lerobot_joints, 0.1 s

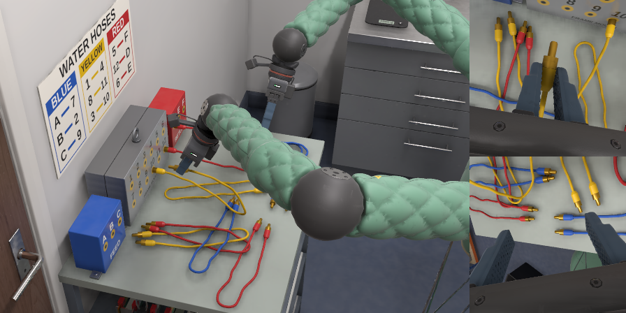R joints 107 49 -100 120 99 -59 67, 696 -82 224, 19 43 -88, 9 -90 -42, 78. L joints 117 34 -119 103 -98 59 -112, 872 112 196, 47 -3 -88, -6 -100 0, 14. Torso joints 624. Base. Camera 501 1300 1238, 15 -76 -63, -98 -20 1
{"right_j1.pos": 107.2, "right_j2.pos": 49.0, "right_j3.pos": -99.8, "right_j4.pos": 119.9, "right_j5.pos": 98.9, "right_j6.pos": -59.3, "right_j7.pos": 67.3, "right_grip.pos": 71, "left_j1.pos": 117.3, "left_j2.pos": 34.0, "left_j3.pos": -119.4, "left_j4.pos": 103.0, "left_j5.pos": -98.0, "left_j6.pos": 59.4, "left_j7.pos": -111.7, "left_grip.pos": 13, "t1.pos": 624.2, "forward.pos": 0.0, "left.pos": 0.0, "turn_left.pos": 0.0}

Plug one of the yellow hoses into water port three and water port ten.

{"right_j1.pos": 105.9, "right_j2.pos": 54.1, "right_j3.pos": -97.0, "right_j4.pos": 124.6, "right_j5.pos": 106.2, "right_j6.pos": -58.4, "right_j7.pos": 62.9, "right_grip.pos": 74, "left_j1.pos": 115.2, "left_j2.pos": 30.1, "left_j3.pos": -119.1, "left_j4.pos": 100.0, "left_j5.pos": -98.7, "left_j6.pos": 58.7, "left_j7.pos": -110.1, "left_grip.pos": 0, "t1.pos": 625.1, "forward.pos": 0.0, "left.pos": 0.0, "turn_left.pos": 0.0}
